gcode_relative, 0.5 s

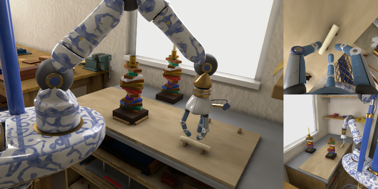R 491 -208 89, 0 0 -100, -92 -40 0, 36, tips 0 -36 147, 19 11 147, -18 11 147. Base. Camera -49 -721 499, 48 80 -36, 87 -49 5

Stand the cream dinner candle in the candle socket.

G91 G1 X0.1 Y1.2 Z-23.1 A0.0 B0.0 C0.0 S36.0
